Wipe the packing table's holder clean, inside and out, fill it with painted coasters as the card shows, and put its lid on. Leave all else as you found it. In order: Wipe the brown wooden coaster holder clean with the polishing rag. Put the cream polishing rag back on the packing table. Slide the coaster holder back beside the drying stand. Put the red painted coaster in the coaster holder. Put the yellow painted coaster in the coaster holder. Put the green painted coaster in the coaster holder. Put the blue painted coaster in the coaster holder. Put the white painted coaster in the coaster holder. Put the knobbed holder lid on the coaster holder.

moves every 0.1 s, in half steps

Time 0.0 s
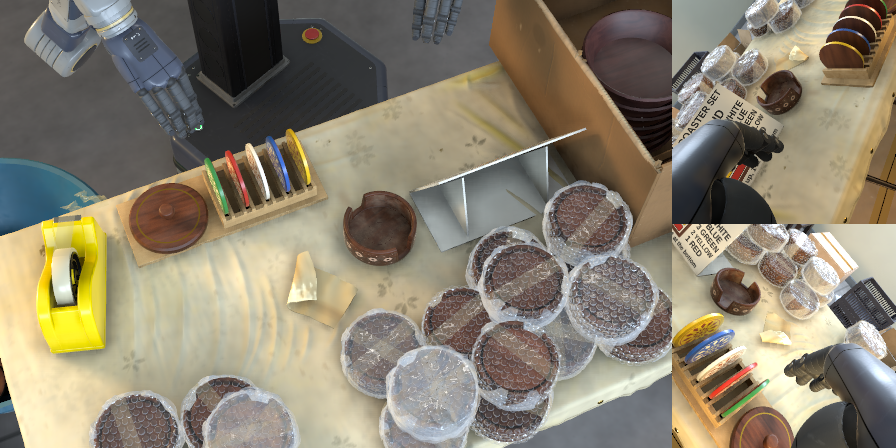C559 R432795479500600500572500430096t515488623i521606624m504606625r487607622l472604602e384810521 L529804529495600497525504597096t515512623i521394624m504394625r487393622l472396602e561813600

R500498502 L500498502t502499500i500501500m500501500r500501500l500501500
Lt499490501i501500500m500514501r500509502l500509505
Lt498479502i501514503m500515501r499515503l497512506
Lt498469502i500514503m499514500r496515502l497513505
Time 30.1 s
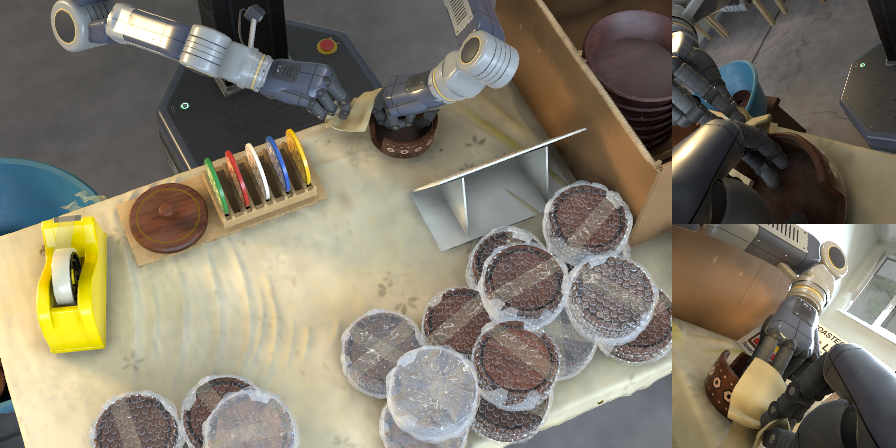C559 R494833501559579486575439473000t516535625i524545624m507546625r490543555l478542550e384836553 L521840500500600500596500472039t516474623i520414625m504426625r490463559l479463555e541809561

Lt497523502i503498501
Lt497524499i502494500
Rt501516494 Lt497501501i500510500m499509500
Lt498488499i499512500m498509500
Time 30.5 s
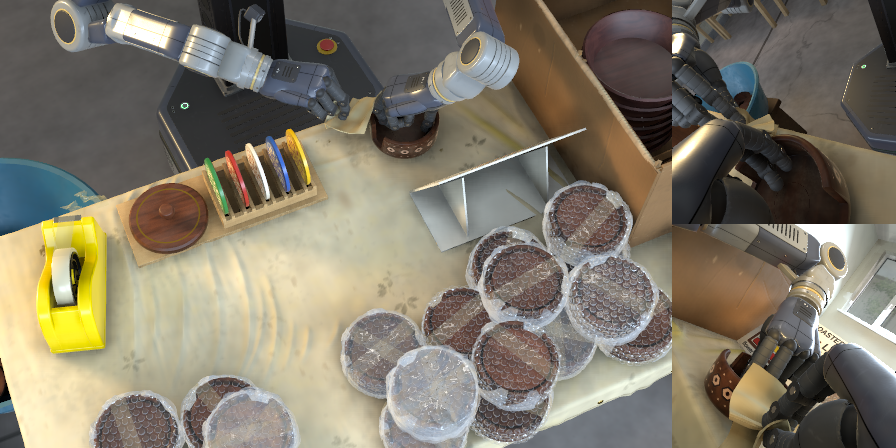C559 R494833501559579486575439473000t516535625i523545624m506546625r490543555l478542550e384836553 L521840500499600500596501472044t514485626i522419626m505431626r490463559l479463555e541809561

Lt500477496i499510499
Lt502483497
Lt503495499
Lt502504501
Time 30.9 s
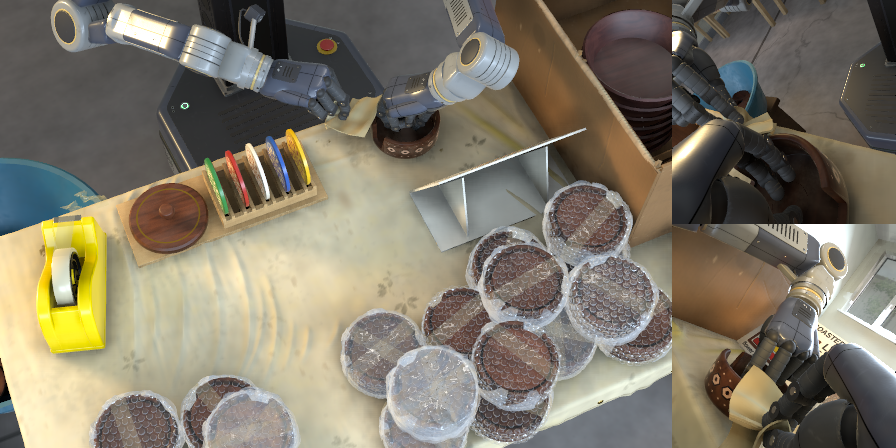C559 R494833501559579486575439473000t516535625i523545624m506546625r490543555l478542550e384836553 L521840500500600500596500472017t514466624i521429625m503438626r490463559l479463555e541809561

Lt501505501
hold
Lt500502500
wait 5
L500500502
hold
hold
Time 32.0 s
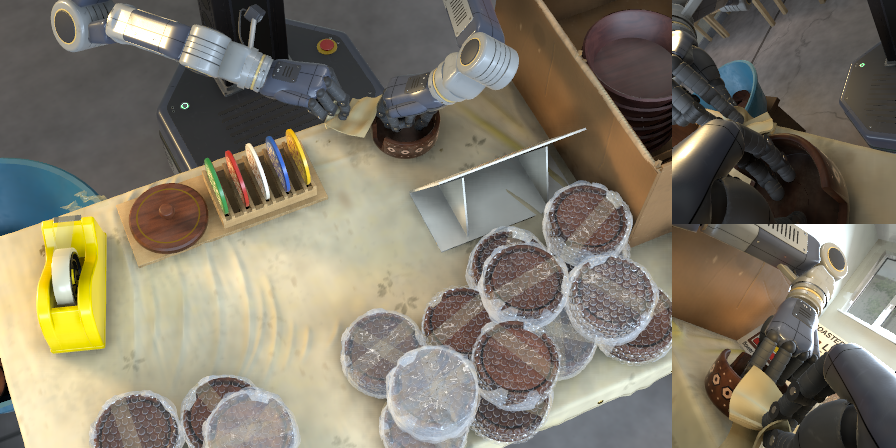C559 R494833501559579486575439473000t516535625i523545624m506546625r490543555l478542550e384836553 L521840500500600500596500472022t515471624i521429625m503438626r490463559l479463555e541809561

R488498501500498500500 L498492498500470500500
R478496500 L498484496500440500500
R474496498500496500500 L500486498500430500500
R476496498 L500492502500430500500
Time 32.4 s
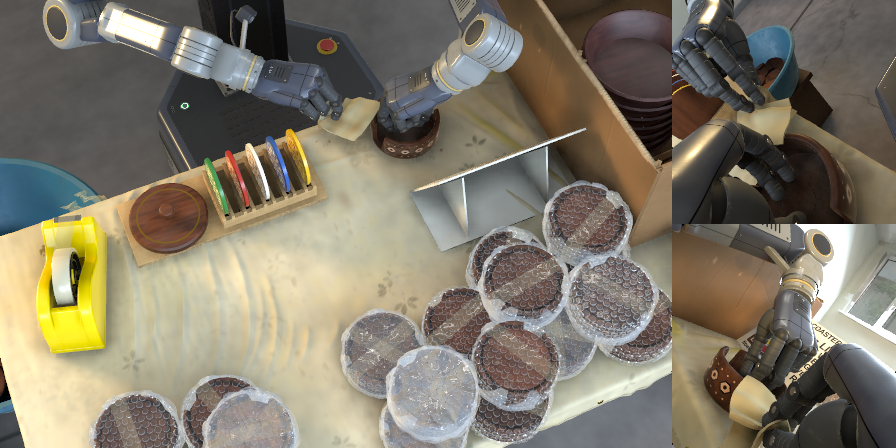C559 R491833501559579487575439475000t516535625i523545624m506546625r490543555l478542550e380834553 L521838499500600500600500507022t515471624i521429625m503438626r490463559l479463555e541816566

R484498499500498500500 L498498504500430500500
R494498501500498500500 L496498504500428500500
L498498504500428500500
L498498504498430500500
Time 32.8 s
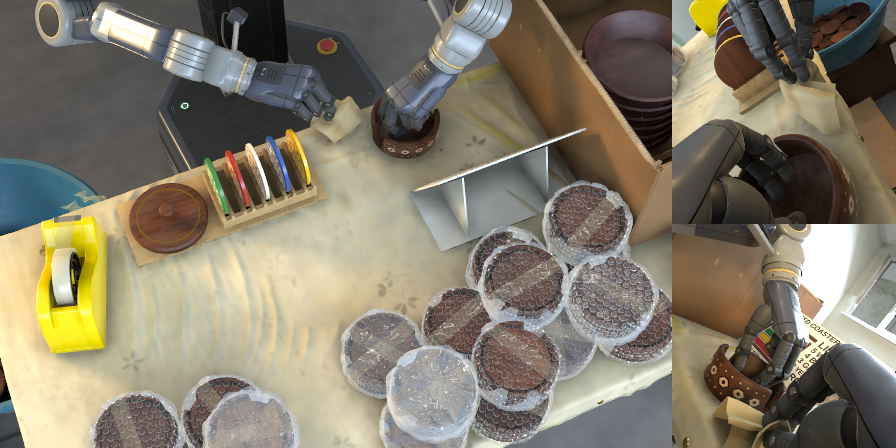C559 R489832500559579488576439476000t516535625i523545624m506546625r490543555l478542550e378833552 L520838499500600500582500557022t515471624i521429625m503438626r490463559l479463555e538826576

L496498504498430500500
L496498504500430500500
L496500504500430500500
L496500502500430500500
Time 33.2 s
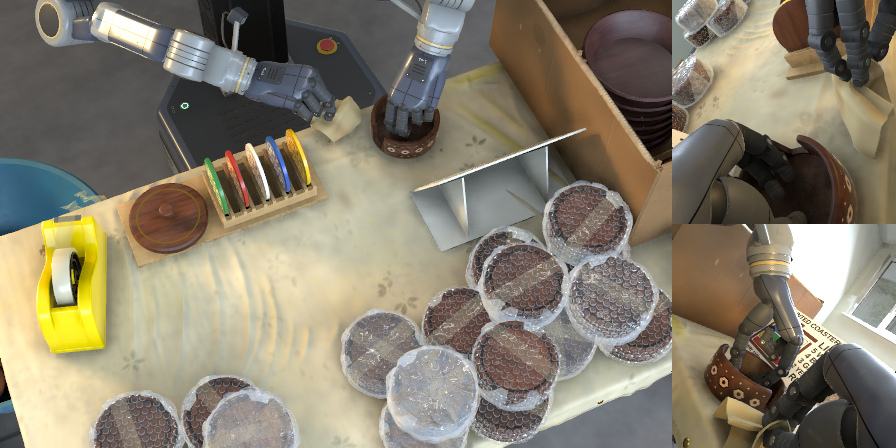C559 R489832500559579488576440476000t516535625i523545624m506546625r490543555l478542550e378833552 L520838500500600500542500591022t515471624i521429625m503438626r490463559l479463555e532833583

L496500502500428500500
L496498502500428500500
L498498500500430500500
L498500500500430500500e485498491
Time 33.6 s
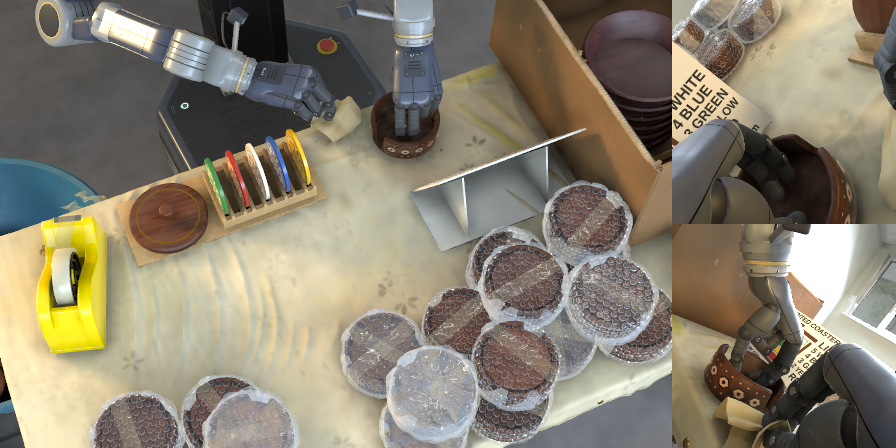C559 R489832500559579488576440476000t516535625i523545624m506546625r490543555l478542550e378833552 L519838499500600500489500599022t515471624i521429625m503438626r490463559l479463555e526836584

L498502500500428498500
L498500498500428498500
L496500498500430500500
L498498500500430500500
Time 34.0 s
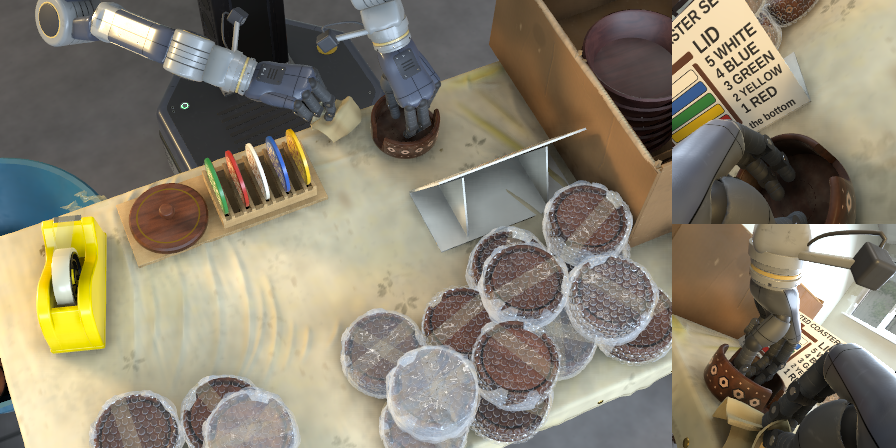C559 R489832500559579488576439476000t516535625i523545624m506546625r490543555l478542550e378833552 L519838499500600500440500580022t515471624i521429625m503438626r490463559l479463555e522834580

L498500500500428500500
L498500500500430500500
L498504500500438500500
L500508498500446500500
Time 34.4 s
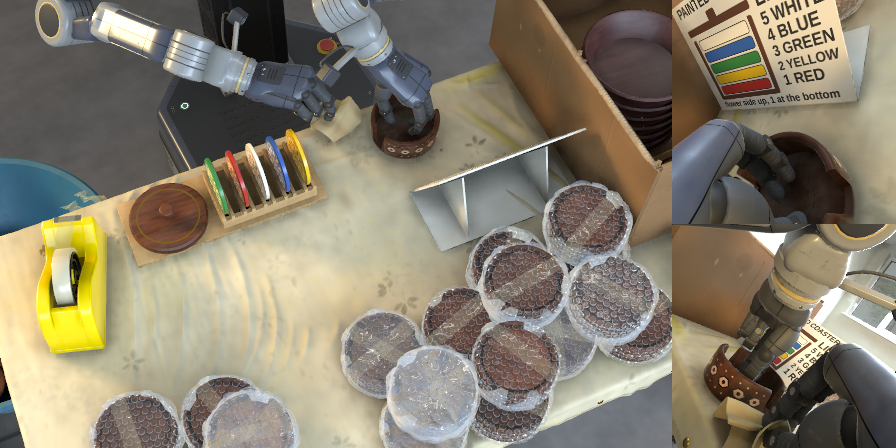C559 R489832500559579488576439476000t516535625i523545624m506546625r490543555l478542550e378833552 L518839499500600500409500540022t515471624i521429625m503438626r490463559l479463555e517830571

R502498502 L500510498500456500500e460488478
L500506500500474500500e463496491
hold
hold
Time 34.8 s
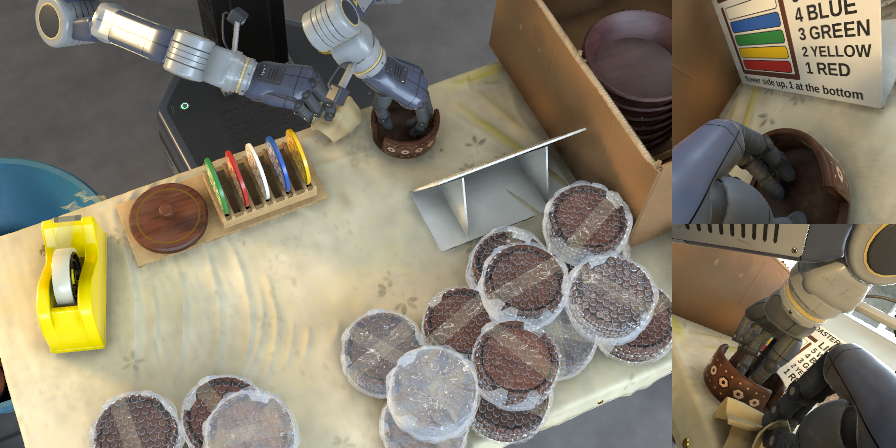C559 R489832500559579488576439476000t516535625i523545624m506546625r490543555l478542550e378833552 L518840498500600500402500520022t515471624i521429625m503438626r490463559l479463555e511828569

hold
hold
L502496504500530500500
L501492506500558500500
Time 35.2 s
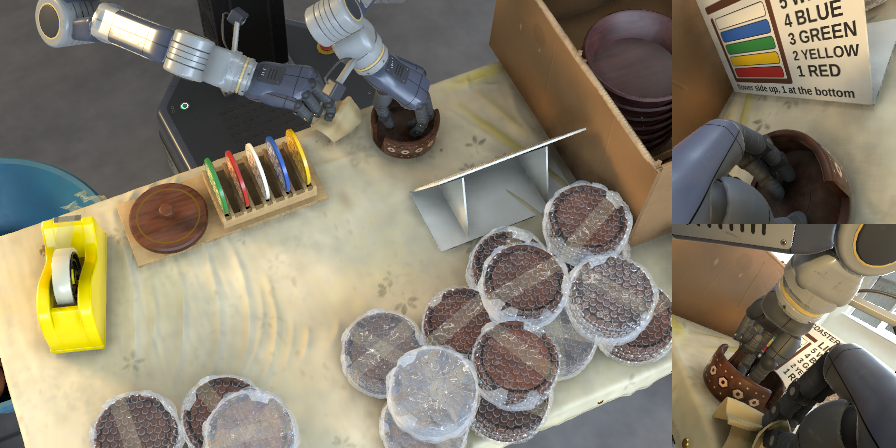C559 R489832500560579488576439476000t516535625i523545624m506546625r490543555l478542550e378833552 L518840498500600500406500535022t515471624i521429625m503438626r490463559l479463555e512829570

L501494506500568500500
L501496506500568500500
L501498506500568500500
L504500504498568500500
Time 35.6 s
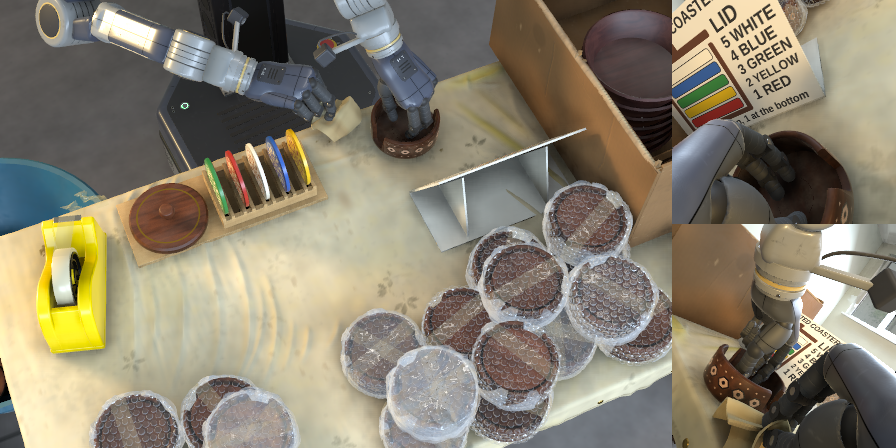C559 R489832500560579488576439476000t516535625i523545624m506546625r490543555l478542550e378833552 L518839499500600500435500576022t515471624i521429625m503438626r490463559l479463555e517835578

L504500504498570502500
L503500506500570502500
L502502504500568500500
L502506504500562500500
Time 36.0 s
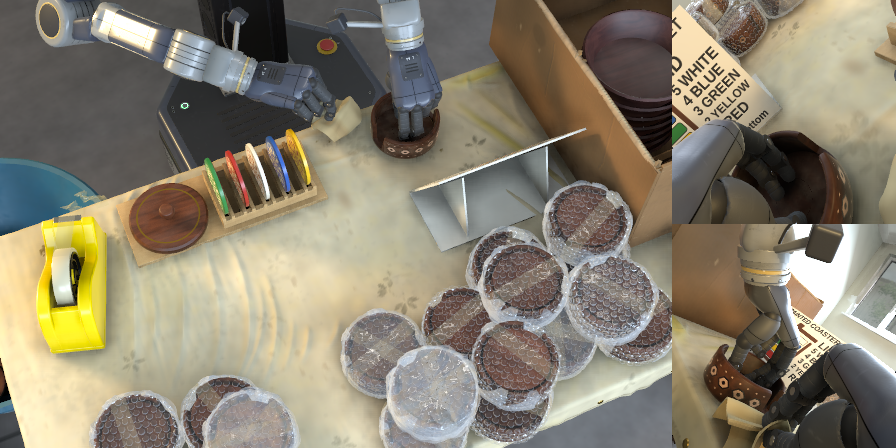C559 R489832500559579488576439476000t516535625i523545624m506546625r490543555l478542550e378833552 L519840500500600500482500598022t515471624i521429625m503438626r490463559l479463555e521837584

L502504504498540500500
hold
L500498502500502500500
hold
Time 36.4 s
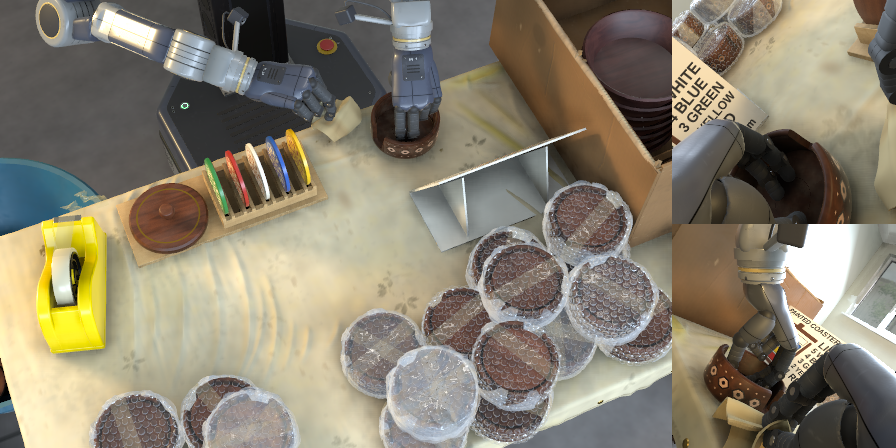C559 R489832500559579488576439476000t516535625i523545624m506546625r490543555l478542550e378833552 L519840500500600500493500600022t515471624i521429625m503438626r490463559l479463555e522837586

hold
Lt500509500i500493500m500495499
Li500487501m501493499
Li500487500m501493499
Lt500503500i500490500m500492500
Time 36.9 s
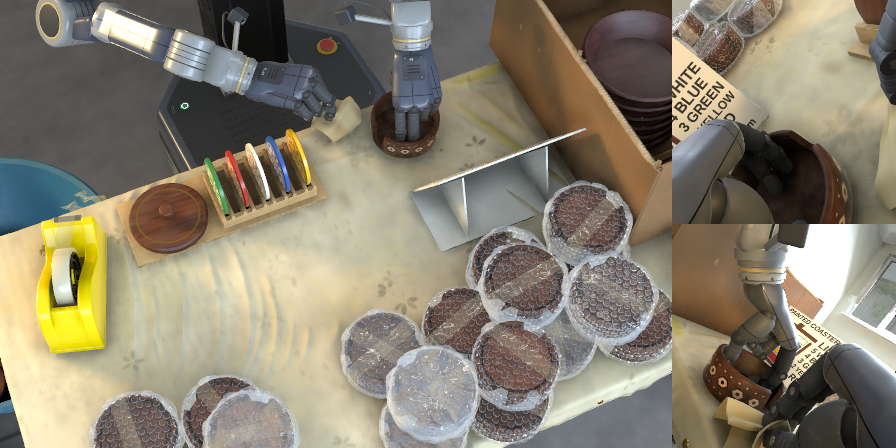C559 R489832500559579488576439476000t516535625i523545624m506546625r490543555l478542550e378833552 L519840500500600500493500600039t515479624i521418626m504432625r490463559l479463555e522837586

Lt500504500m500494500
Lt500505500m499490501
Lt501508500i499497499m499490501
Lt501511500i499496498m499489501
Lt501515500i499495498m500489501
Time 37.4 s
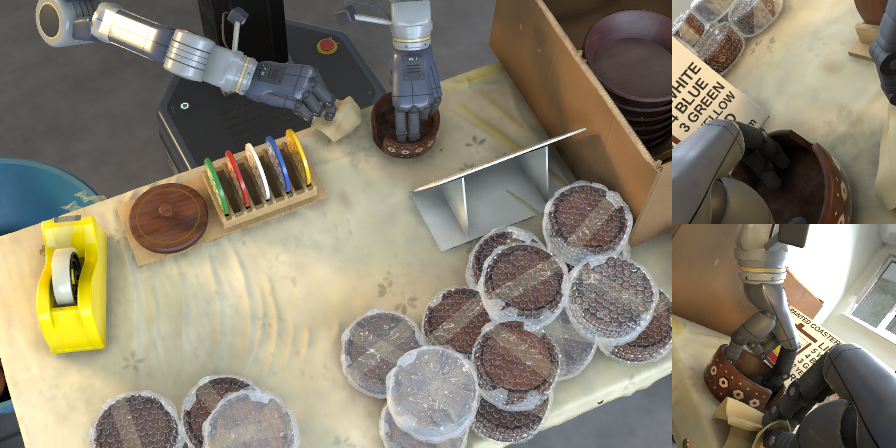C559 R489832500559579488576439476000t516535625i523545624m506546625r490543555l478542550e378833552 L519840500500600500493500600039t515476623i520414624m504429625r490463559l479463555e522837586

Lt501519500i500494498m500488501
Lt501522500i500491499
hold
R502496502 L500500502500502500500
R509474507500504500500 L498502504500512500500t499509501i501498501m500495501
R519452510500508500500 L495502508500520500500t498512501i501499501m500493501
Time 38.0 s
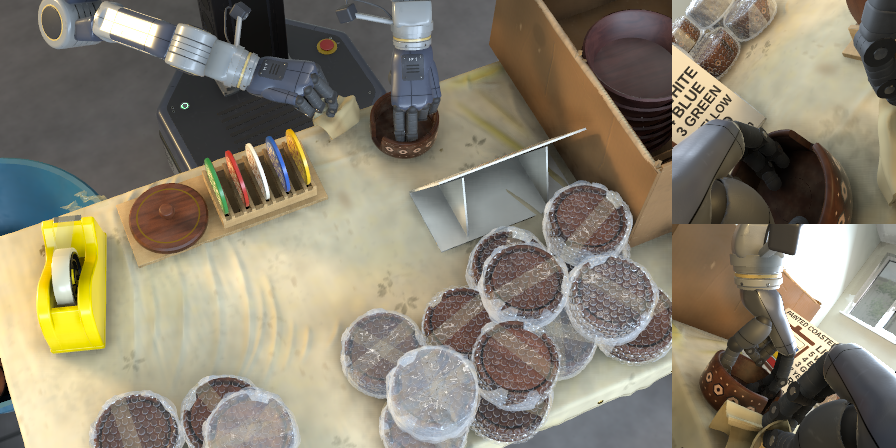C559 R490829501559579487575439474000t516535625i523545624m506546625r490543555l478542550e379833551 L519840500500600500499500600040t515476624i521413625m504429625r490463559l479463555e522837586

R525442512500510500500 L497502508500516500500t498515501m500490501
R527442511500510500500 Lt499518500i501498501m500489501
R535450507500510500500 Lt500518500i501497500
R548464502 Lt502517500i500497500m499488501
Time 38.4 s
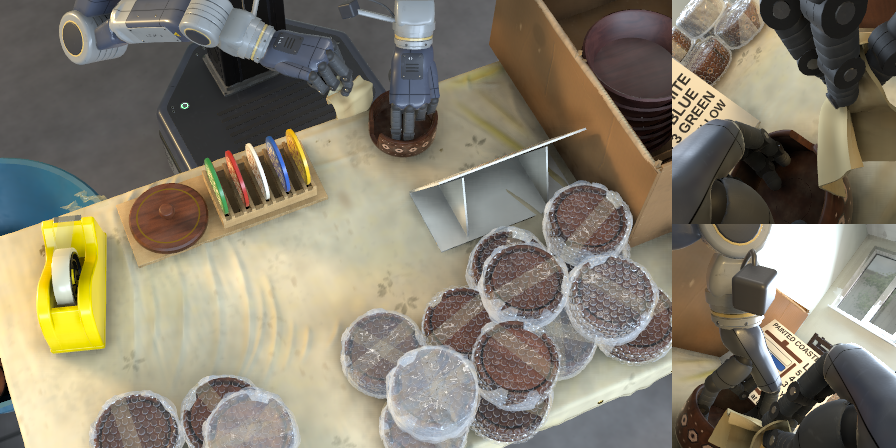C559 R497817502558580483573440469000t516535625i523545624m506546625r490543555l478542550e388836545 L518840500501600499504501600043t514478625i522412626m505429625r490463559l479463555e523837586

R556480499498504500500
R557494495t501520493i497493497m499491495 L500502502t501503500i499500499m499496500
R539512496t502523491i497492496m499490494 Lt502505499i499498498m499494500
R514526499t502526489i496490495m498488493 Lt502508499i498497498m499491501
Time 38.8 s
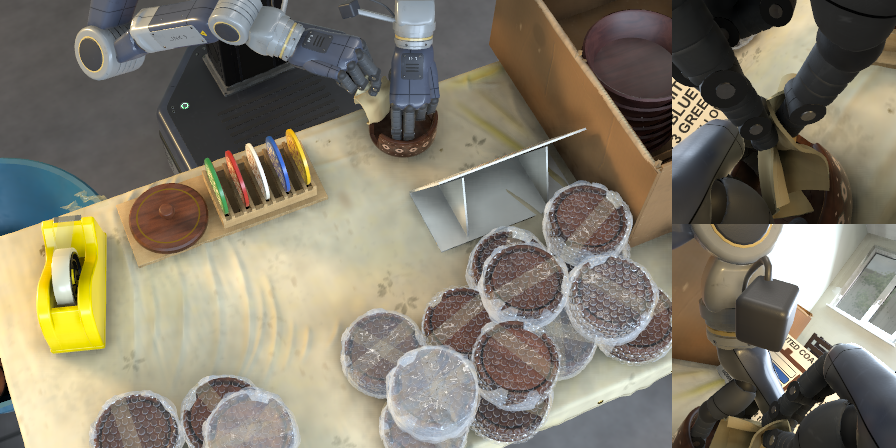C559 R507818501557580482573440468000t516535625i524545624m506546625r490543555l478542550e396836537 L518840501500600500504500600040t515475624i521413625m504429625r490463559l479463555e523837586

R496536502t502525490i496491496m498489493 Lt502512499m499489501
R488542503t501516494i497495498m499493496 Lt502518501i499495499m499488502
R482542504e480510546 Lt502524502i501494500
R475540506e474506544
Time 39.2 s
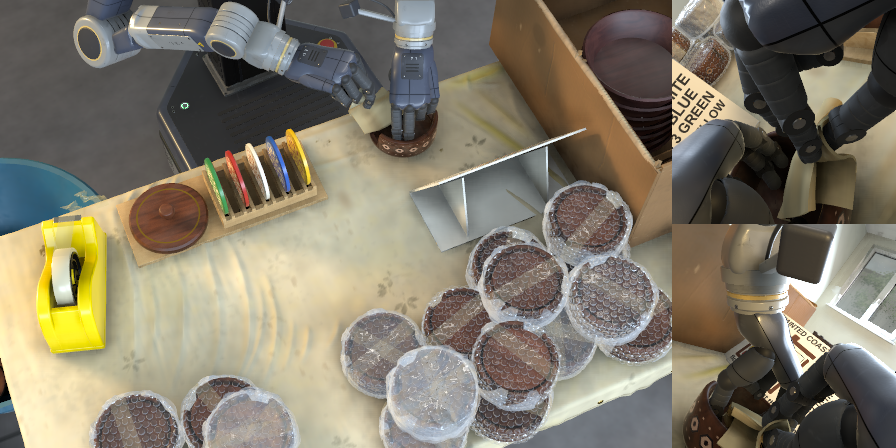C559 R504827501558579481573439468000t516535624i523545624m506546625r490543555l478542550e394838546 L518840501500600500504500600042t515477624i520413625m504428626r490463559l479463555e523837586

R475538506e474502538
R481538506e477498528
R494536503e485498515
R506534501e493498505
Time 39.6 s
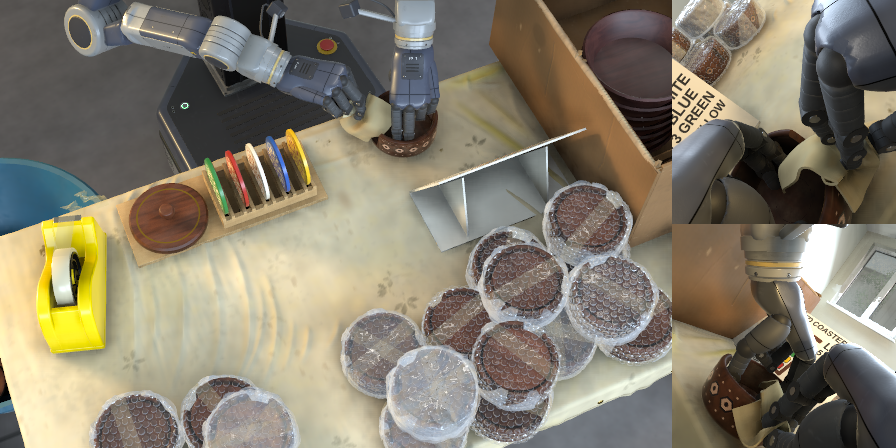C559 R501835502558579481573439468000t516535624i523545624m506546625r490543555l478542550e389839553 L518840500500600500504500600044t515479625i520412625m504428626r490463559l479463555e523837586

R514526499e506502501
R516516501e512504499
R510506501e510504499
Rt502520493i497494497m499492495e506502499
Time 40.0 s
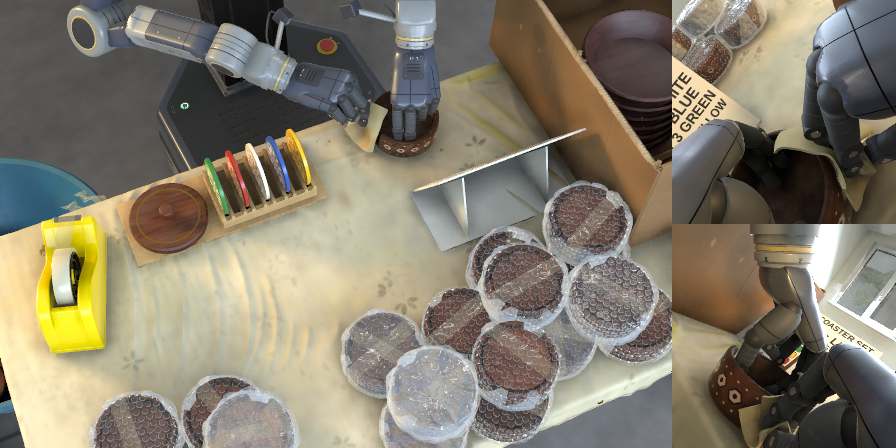C559 R503838501558579481573439468000t516534624i523544624m506545625r490543555l478542550e390839553 L519840500500600500503500600044t515479625i520412625m504428626r490463559l479463555e523837586

Rt502524491i497492496m499491494
Rt502527489i496490495m498489493
Rt502530487i495489495m497488492 Lt501502499i501499500m500497499
Rt503533485m497487491 Lt502503498i503499500m501495499
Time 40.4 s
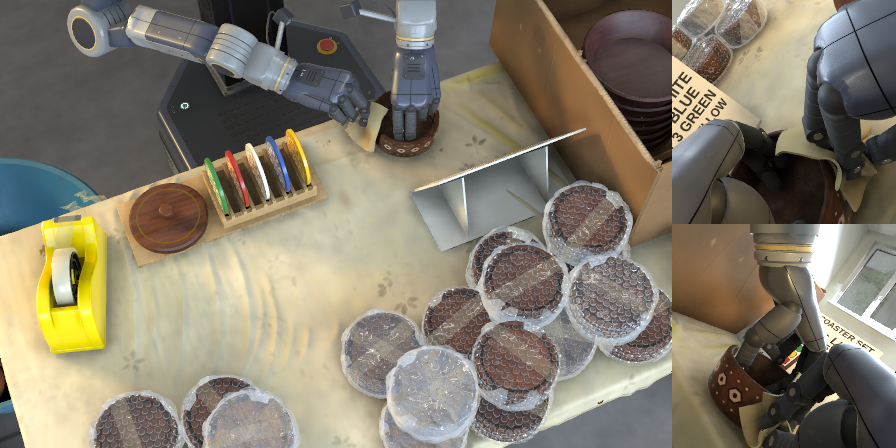C559 R503838501558579481573440468000t516534625i524543623m506545625r490543555l478542550e390839553 L519840500500600500503500600041t514477624i520413625m504429625r490463559l479463555e523837586

Rt503534484i494489494m498486491 Lt502505497i504498500m501493499
Lt502511498m501490500
Ri494488494 Lt503516500i502497500m501488501
Rm498486490 L494502501502488500500t503525503i499496500m500486503
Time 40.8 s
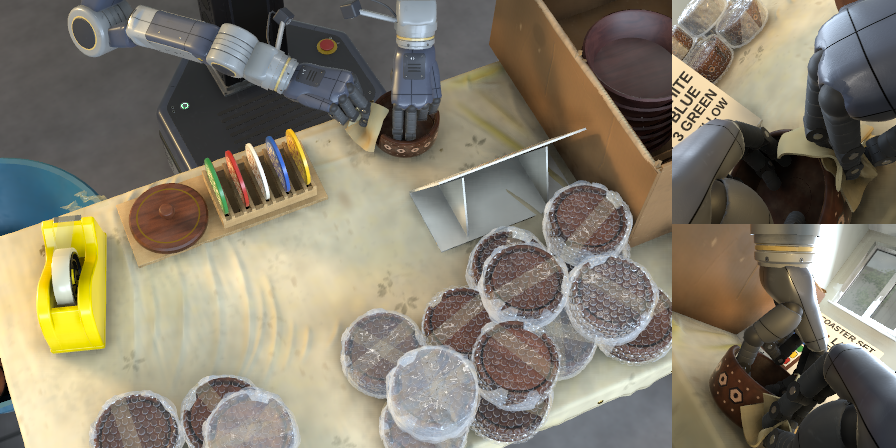C559 R503838501558580481573440468000t516535624i523544624m506545625r490543555l478542550e390839553 L519840500500600499502501600036t515472621i523413626m505429624r490463559l479463555e523837586

R504500500 L492502501502466500500
R504502502 L492502501500450500500
L492502501500442500500t502508501i497499499m498496500
L494502501502468500500t504509501i497498498m498494499
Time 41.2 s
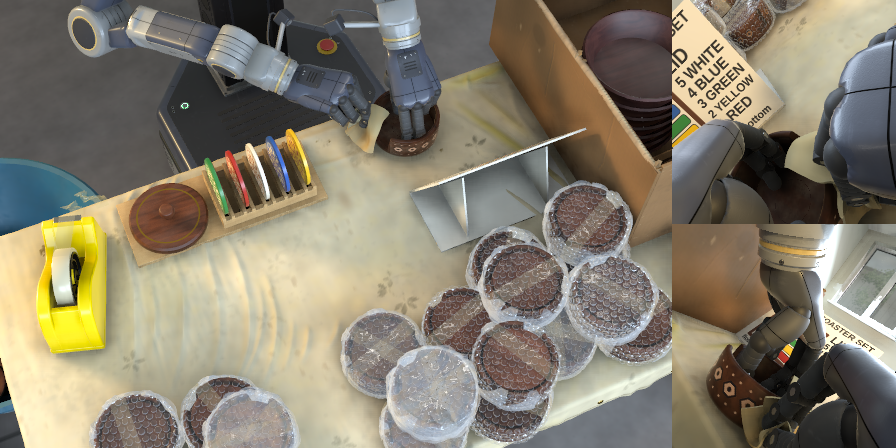C559 R503838501558580481573440468000t516535624i523544623m506545625r490543555l478542550e390839553 L518840500500600499468501595041t513477624i520414626m504429625r490463559l479463555e520838586

L496504502502516500500t506511501i497497498m498492500
L500504502500548500500t508514501i499494499m499490501
L500504504500560500500t507517500i502492499m501488501
L499504506502562500500t504521499i505493500m503487501
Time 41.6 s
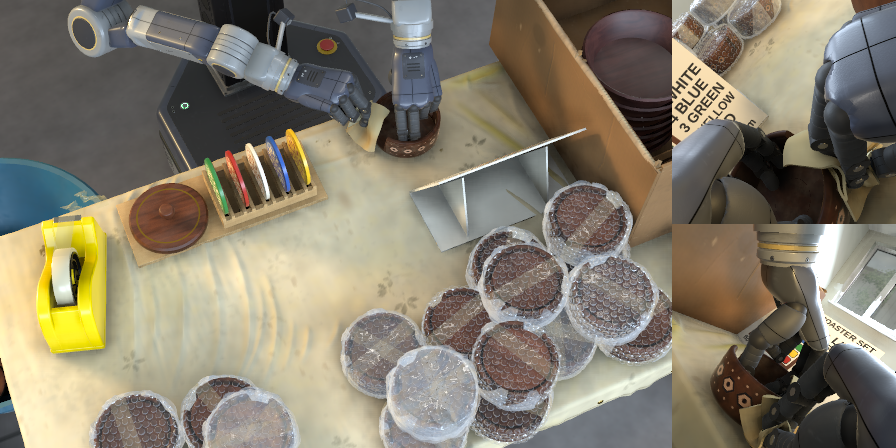C559 R503838501558579481573440468000t516535624i523544623m506545625r490543555l478542550e390839553 L519840500500600500500500600041t519476625i519412624m503428625r490463559l479463555e522837586

L497504506502564500500
L496504504500536500500
L492504503500488500500t492510500i500500501m499498501
L490504503502454500500t488515500m498497502
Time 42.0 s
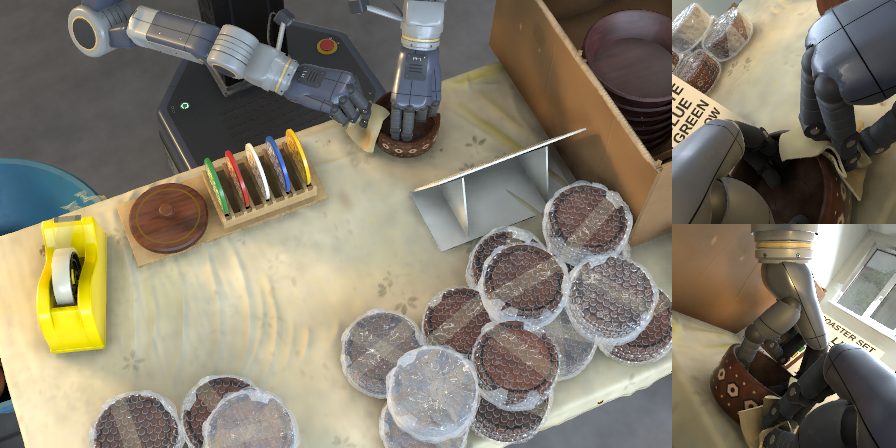C559 R503838501558579481573440468000t516535624i523544623m506545625r490543555l478542550e390839553 L519840500500600499510501600041t513476624i521413626m505427625r490463559l479463555e524837586

L492504503502442500500t488518499i499499501m497497502
L496504502502440500500t495518500i499497500m497495501
Rt502527489i496491496m498489493 L498504500502440500500t504518501i500494499m497493500
Rt501519493i497495497m499493495 Lt513518501i501492498m499491499
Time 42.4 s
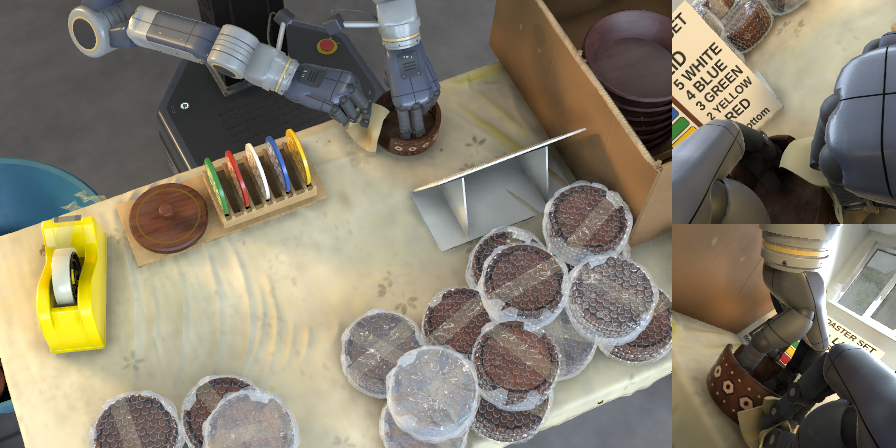C559 R504838501558580482573440468000t516534624i524544623m506545625r490543555l478542550e391839553 L518840500500600499468501595044t508481624i519415626m503429625r490463559l479463555e520838585

Rt501517494i498496498m499494496 L500504502502512498500
Rt501519494i497494498m499493496 L500504504502548500500
Rt502522492i497492496m499491495 L500504504500560500500t504500499i503494500m502493502
Rt502525490i496491496m498490494 L497506506500562500500i504492499m504489502
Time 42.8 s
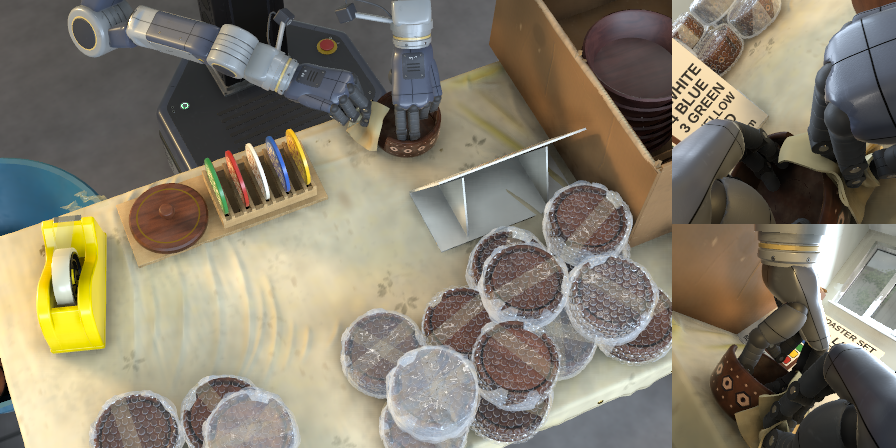C559 R503838501558580482573440468000t516535625i522545624m506545625r490543555l478542550e390839553 L519840500500600500500500600041t517476624i521413626m504428625r490463559l479463555e522837586

Rt502528488i496489495m498489493 L497506506500564500500t500504498i505491499m504487502
R498498502t503531486i498486493m498487491 L500504504500550500500t497510499i504492499m504489501
R490496503t503534483i497485492m498486490 Lt495519501m501492501
R478492504500498500500i495486493 L500504504500524500500t493526501i500496499m498496500
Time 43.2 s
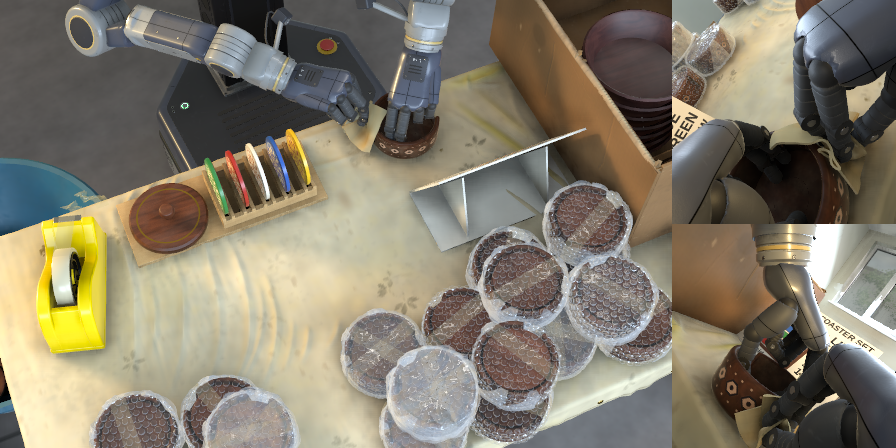C559 R502838502558580482573440468000t517535624i523545624m506544624r490543555l478542550e389839553 L519840500500600500528500596041t515473622i524411626m507423626r490463559l479463555e525836585

R466486501500494500500t502531486i495488494m498488492 L502504504500548500500
R460484498500492500500t501526489i496490495m498490494 L504504502500566500500t501509502i497500500m496503499
R460484496500492500500t500519493i497493497m499494496 L504504502502574500500t504512502i497497500m496502499
R460482498500490500500t500516495i497495498m499495497e450462477 L504504502502558500500t506513502i497494500m496501499
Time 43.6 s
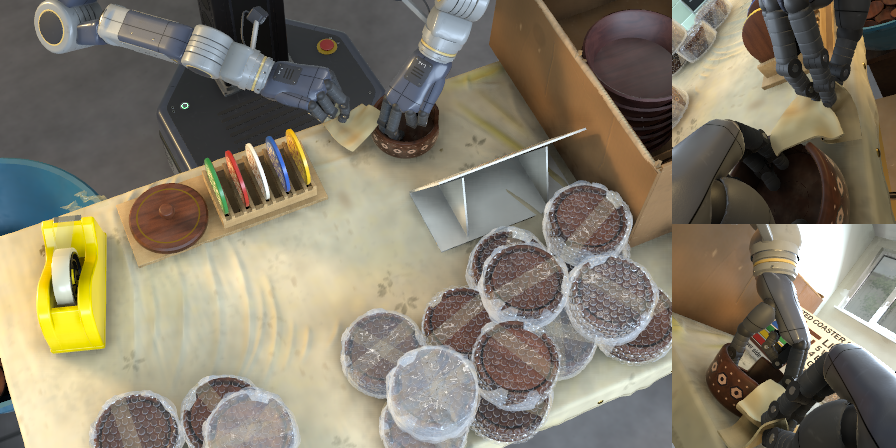C559 R494835501559580485575440473000t517535624i524545624m506545624r490543555l478542550e378832548 L520840500500600500568500573042t516478625i519414626m503430625r490463559l479463555e530832580

R460482498500490500500e452462481 L502504502500528500500t505515500i500492499m497497499
R468486499500494500500e463468487 L500504504t501515499i504491499m499493500
R486492501e483484492 L500504504502504500500t497513499i507491499m502488502
R498498502e498496498
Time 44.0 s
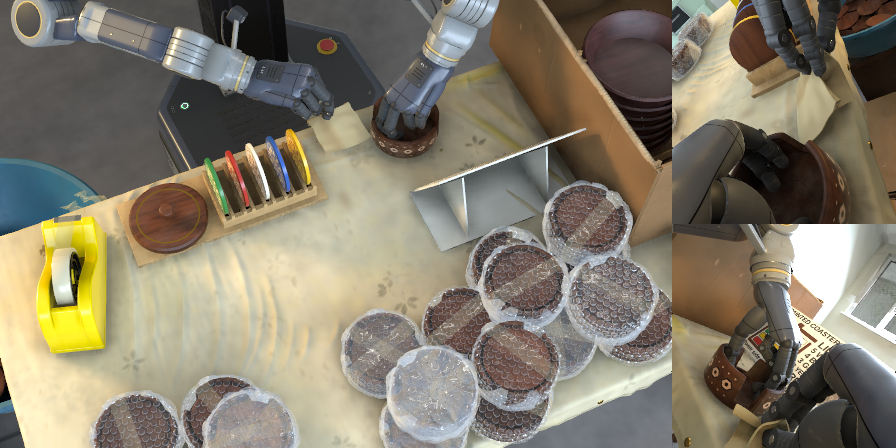C559 R488832501559579487576440476000t517535625i524545624m506545624r490543555l478542550e371826546 L520840500500600500573500568042t518477624i521412626m504429624r490463559l479463555e532831578

Re502500498
hold
L500504504500500500500
hold
